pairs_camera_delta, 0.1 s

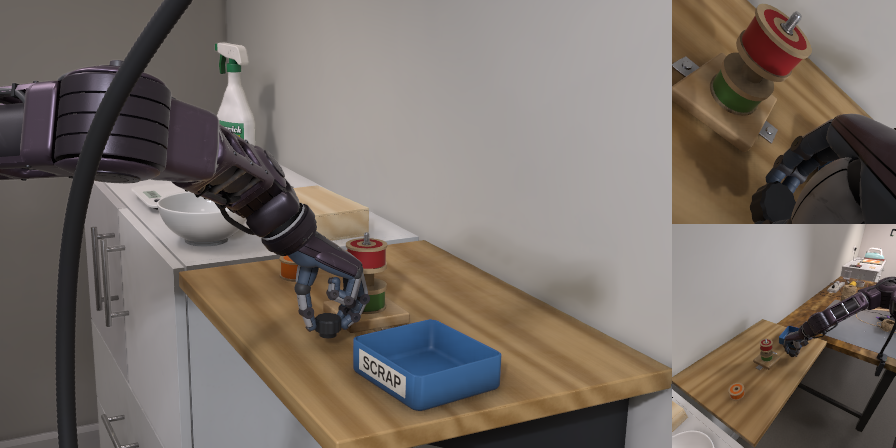R -6 112 1117, 0 96 26, 94 -9 32, 25, tips 12 16 105, 20 53 105, 6 54 105, -8 36 47, -18 35 43. Base. Camera 439, 0 -96 -26

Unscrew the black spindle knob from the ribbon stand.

position x=+0 y=+2 z=+0 rotation rx=+0.1 ry=+0.0 rz=-0.1 grip=-15 thumb thumb_x=+1 thumb_y=+13 thumb_z=-2 index index_x=-1 index_y=-6 index_z=-2 middle middle_x=+0 middle_y=-6 middle_z=-2 ring ring_x=+0 ring_y=+0 ring_z=+0 little little_x=+0 little_y=+0 little_z=+0 | base forward=+0 left=+0 turn_left=+0.0
